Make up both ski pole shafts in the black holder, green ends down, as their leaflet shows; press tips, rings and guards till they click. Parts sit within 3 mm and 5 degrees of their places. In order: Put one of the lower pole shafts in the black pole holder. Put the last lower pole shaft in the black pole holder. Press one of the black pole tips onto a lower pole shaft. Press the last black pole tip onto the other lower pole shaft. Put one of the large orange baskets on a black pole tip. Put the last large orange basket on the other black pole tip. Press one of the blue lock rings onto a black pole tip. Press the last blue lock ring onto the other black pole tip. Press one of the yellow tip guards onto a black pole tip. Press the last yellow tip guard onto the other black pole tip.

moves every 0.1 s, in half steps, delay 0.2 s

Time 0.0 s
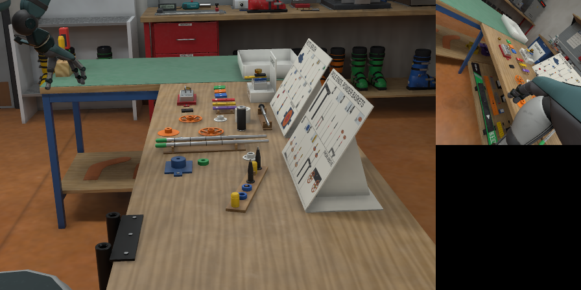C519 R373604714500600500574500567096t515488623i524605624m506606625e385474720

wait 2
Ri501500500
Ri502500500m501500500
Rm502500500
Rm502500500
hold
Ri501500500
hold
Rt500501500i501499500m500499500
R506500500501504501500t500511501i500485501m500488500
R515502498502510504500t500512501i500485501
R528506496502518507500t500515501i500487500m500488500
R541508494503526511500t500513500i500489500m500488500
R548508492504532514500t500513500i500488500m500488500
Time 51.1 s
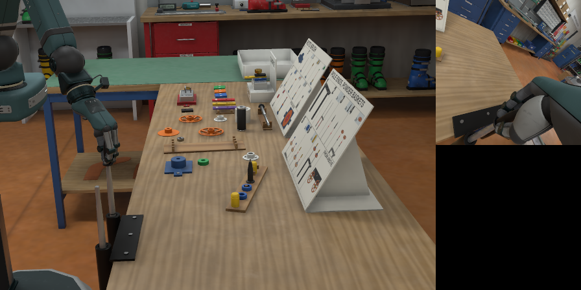C519 R433613564503600501563499422007t515533624i524554626m506555625e371497629

R500502500t501506499i499497499
R500514500t500502500i500499500m500499500
R500524500t500499500i500501500m500501500
R500518500t500497500i500503500m500503500
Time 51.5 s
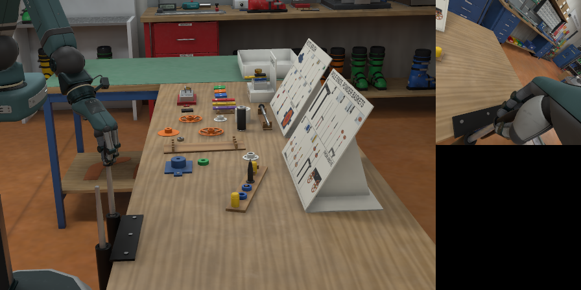C519 R434614564503600501563499422008t515532624i524555626m506555625e372497629

Rt500495500i500505500m500505500
Rt500487500i501516500m500516500
R500498500t500492500i499514500m500513500
R500498500t500496500i499509500
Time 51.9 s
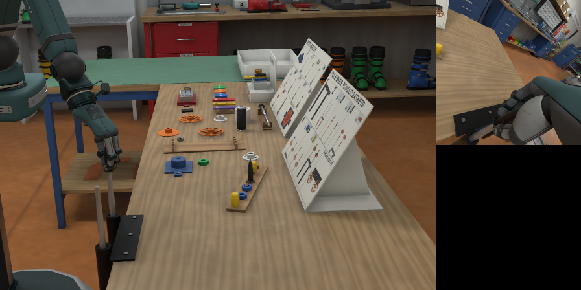C519 R433617564503600501563499422020t515527625i525561626m506562625e373498627

Rt500501500
hold
hold
R500482500
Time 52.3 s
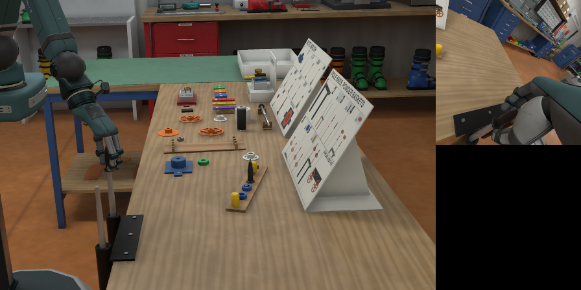C519 R433616564503600501563499422033t515523625i524570626m506571625e373498628

R500460500
R501434501
R507418507500498500500
R537432525500490500500
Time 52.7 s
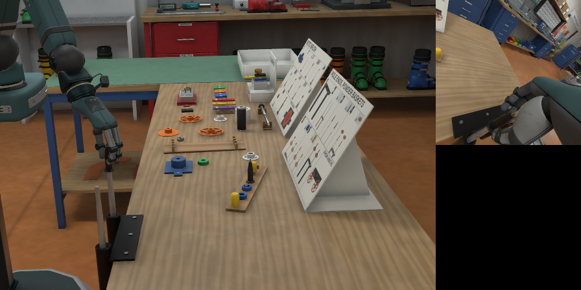C519 R434608564503600501563498422033t515523625i524570626m506571625e369495631

R569458543500482500500
R588480552501478501500
R592490556501478501500
R592498559500478500500
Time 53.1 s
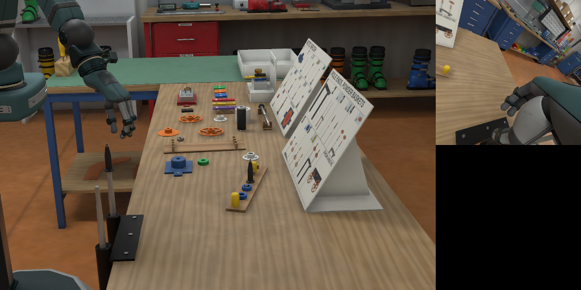C519 R446598572502600501571499429033t515523625i524570626m506571625e370493637

R592506562500478500500
R594516560500480500500
R592524559500480500500
R589532559500482500500
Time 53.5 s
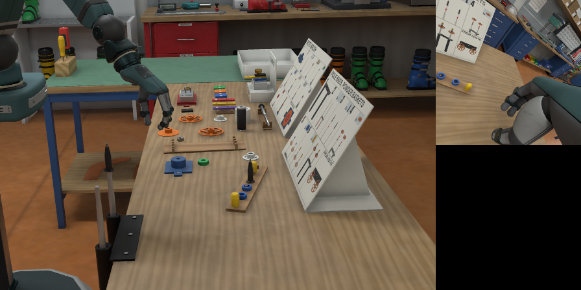C519 R467599585501600501582500443033t515523625i524570626m506571625e379496638

R587536559499482499500
R585540558499484499500
R584546557500484500500
R583550554500486500500
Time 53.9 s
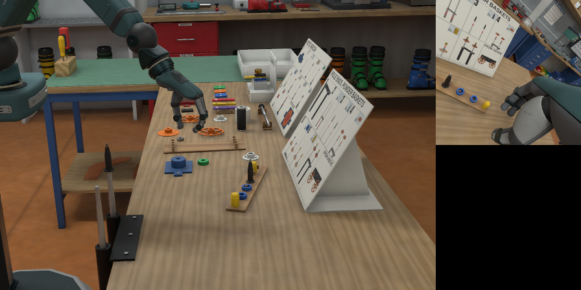C519 R483606596501600501588500453033t515523625i524570626m506571625e391504639

R582552552499486499500
R578554551499486499500
R578556551499486499500
R576556550499488499500
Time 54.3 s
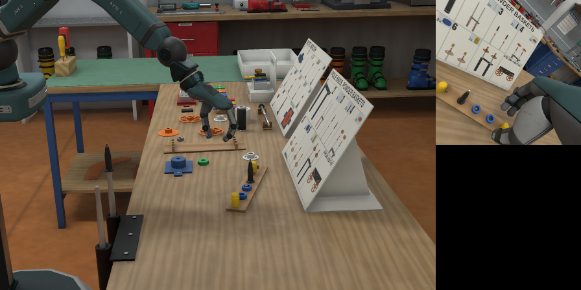C519 R500617607500600501593500463033t515523625i524570626m506571625e404516640

R572556546499490499500
R556544537500492497500
R537530525500494497500
R518516513
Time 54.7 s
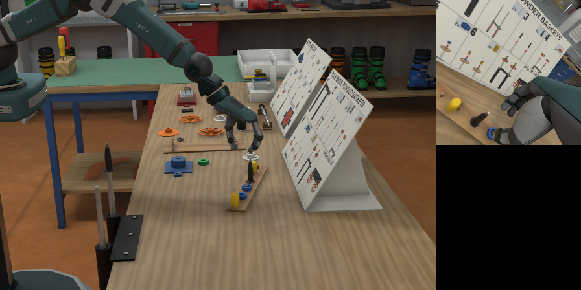C519 R515628616500600500596500471033t515523625i524570626m506571625e414530643

R506506505
R501500501500500500500
hold
hold
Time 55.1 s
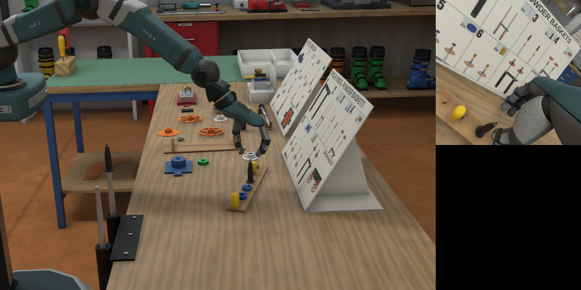C519 R518630618500600500596500472033t515523625i524570626m506571625e415533643

R500520500
R500540500
R500556500
R501558499
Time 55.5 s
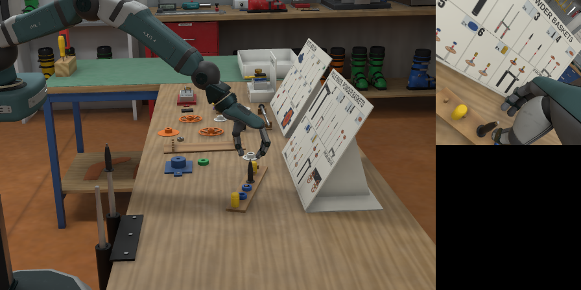C519 R518634618500600500596500472033t515523625i524570626m506571625e416536643

R499550499
R499534499
R500516500
hold
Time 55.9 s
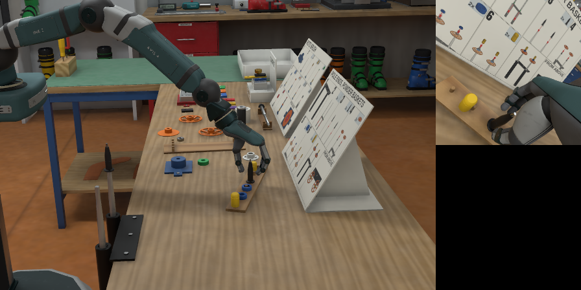C519 R518645618500600500596500472033t515523625i524570626m506571625e419542642

hold
hold
Rt500506500i500493500m500495500
hold
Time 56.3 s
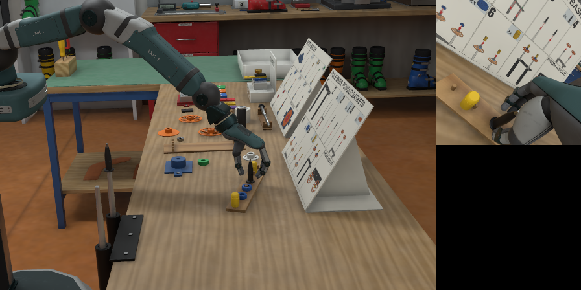C519 R518645618500600500596500472033t515523625i524570626m506571625e419543642

R500500500t500506500i500493500m500495500
Rt500505500i500493500m500495500
Rt500505500i500493500m500495500
Rt500505500i500493500m500495500
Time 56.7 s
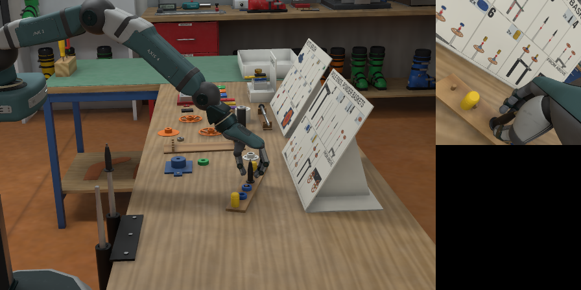C519 R518645618500600500596500472019t515530625i524562626m506565625e419543642

Rt500505500i500493499m500495500
Rt500501500i500495499m500495500
Ri500498499m500495500
Rm500495500
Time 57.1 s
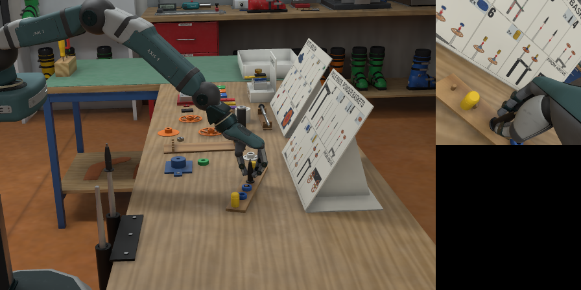C519 R518645618500600500596500472010t515533625i525556626m506559625e419543642

Rm500495500
Rt501505499i499498499m500499499
Rt501509498i499496499m500499499
Rt501511497i499495499m500498498
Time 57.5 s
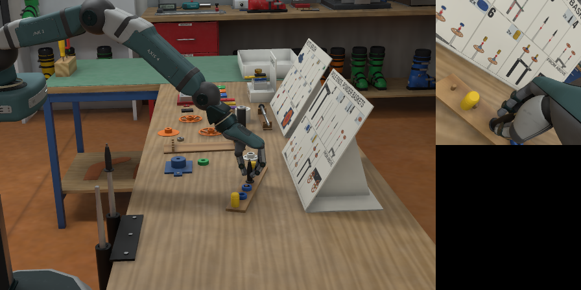C519 R518645618500600500596500472009t515532625i524556626m506555626e419543642

R500490500
R500472500i498494498m500496498
R491456489500502500500
R472448472500506500500
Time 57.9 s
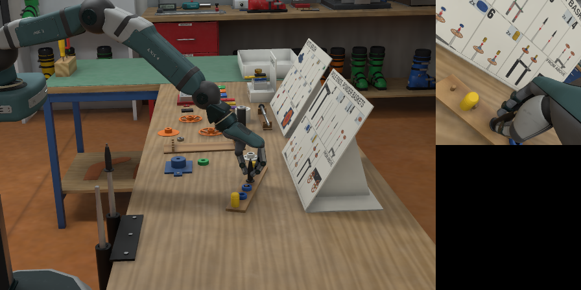C519 R518643618500600500596500472007t515534625i525556626m507556625e418541642

R455448451500510500500
R442454436500512500500
R434462427500514500500t501510497i499494498
R430464423500516500500t501511497i499493498m499495498
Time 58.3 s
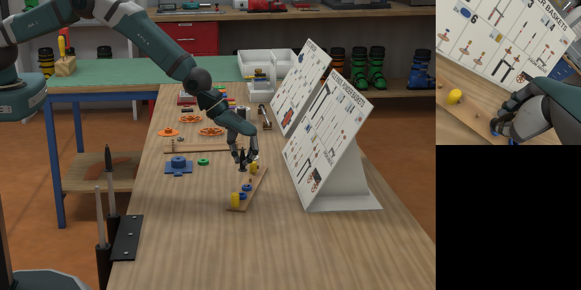C519 R509632609501600500594499466007t515534625i524556626m507556625e412529639

R428468422500516503500t501512496
R429470420500516503500i498493497
R429472420501516501500
R428470422500518500500t502511497
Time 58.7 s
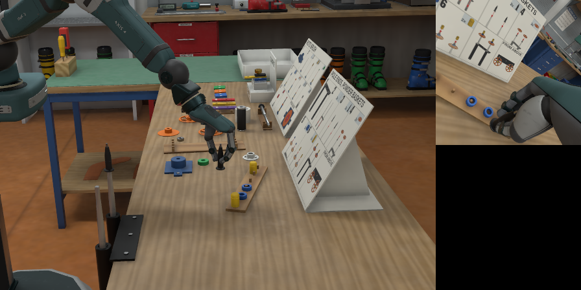C519 R494625592501600500589499455006t514535624i525555626m506555625e403520633

R427470420500518500500
R428472422499518501500
R429472420500518503500
R428470419500518503500
